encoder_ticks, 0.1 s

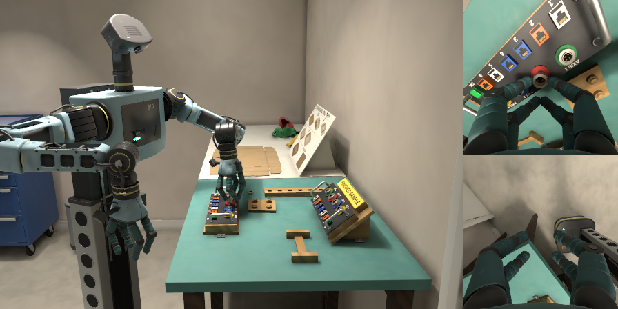R joints 102 93 -107 122 87 -86 -145, 364 -390 111, 0 0 -100, -99 11 0, 38, tips 18 -27 131, 19 27 131, -19 26 131, -19 -26 131. L joints 51 41 -64 123 -121 100 146, 389 111 69, 10 -3 -99, 27 96 0, 20, tips 18 17 131, 19 -19 131, -19 -7 131, -19 6 131. Torso joints 722. Base. Camera 951 -1045 561, -42 87 -26, 90 43 -3
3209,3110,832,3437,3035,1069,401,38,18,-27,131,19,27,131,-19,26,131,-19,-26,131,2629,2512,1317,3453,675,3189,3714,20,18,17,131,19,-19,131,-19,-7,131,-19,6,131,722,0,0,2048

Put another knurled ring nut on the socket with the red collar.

3209,3110,832,3437,3034,1069,401,38,18,-27,131,19,28,131,-19,27,131,-19,-26,131,2620,2514,1310,3448,664,3177,3710,6,18,14,130,19,-14,130,-19,-3,129,-19,3,129,722,0,0,2048
